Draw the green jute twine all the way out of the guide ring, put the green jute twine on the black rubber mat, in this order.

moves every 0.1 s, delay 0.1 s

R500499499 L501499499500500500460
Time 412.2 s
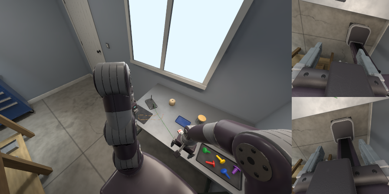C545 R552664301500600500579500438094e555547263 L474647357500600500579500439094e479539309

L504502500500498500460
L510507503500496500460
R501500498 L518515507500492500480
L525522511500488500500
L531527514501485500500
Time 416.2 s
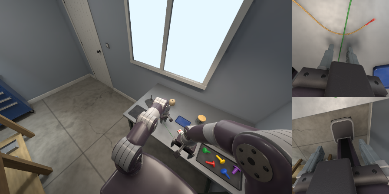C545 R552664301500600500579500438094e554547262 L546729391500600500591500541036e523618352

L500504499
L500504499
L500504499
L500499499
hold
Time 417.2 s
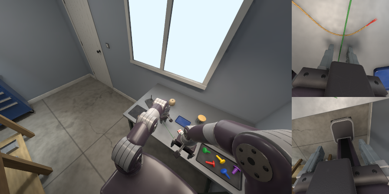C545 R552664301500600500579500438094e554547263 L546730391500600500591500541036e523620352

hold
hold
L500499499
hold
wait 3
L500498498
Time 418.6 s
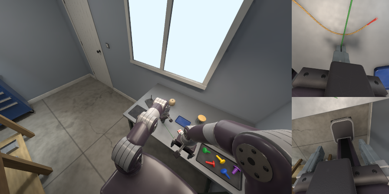C545 R552664301500600500579500438094e554547262 L546729391500600500591500541002e523618352

L503468493500500500500
L503464493501500500500
L503463492501500499500
L503463493
L503462493501500500500
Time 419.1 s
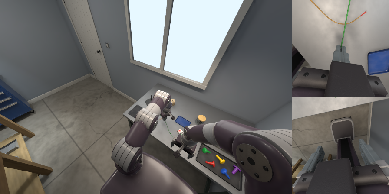C545 R552664301500600500579500438094e554547263 L547711388501600502591498541002e523599350

L502460493501500500500
L502458493501500499500
L502456494501500499500
L502455496
L501453498501500500500
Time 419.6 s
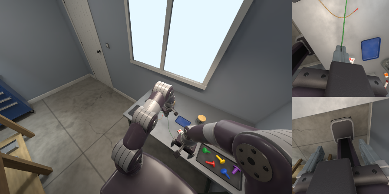C545 R552664301500600500579500438094e554547263 L549689385503600505591495541002e521580343

L500452499501500499500
L500452499
L500455499500500500500
L500465499501500500500
L500476499
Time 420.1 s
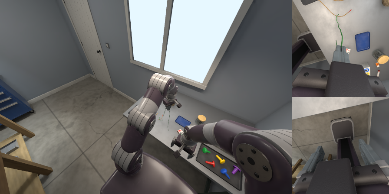C545 R552664301500600500579500438094e554547263 L549664384505600507591493541002e516564335

L500488499
hold
hold
hold
L500498499
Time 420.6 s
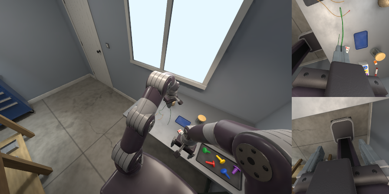C545 R552664301500600500579500438094e554547263 L549658384505600507591493541002e514561333

hold
hold
L495495500500499500500
L488490503500498500500
L479483506501496500500
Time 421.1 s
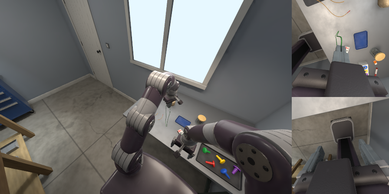C545 R552664301500600500579500438094e554547263 L548657385505600507591493541002e513561333

L470477509501493500500
L460479512501491500500
L454486515502490500500
L451493516502490500500
L449497517502489500500
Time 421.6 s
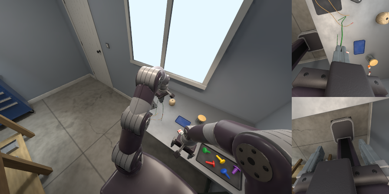C545 R552664301500600500579500438094e554547263 L530648391505599510584491553002e503555332

L449499517502489501500
L449500516502489501500
L451507516503489501500
L453514515503489500500
L456518514502490500500
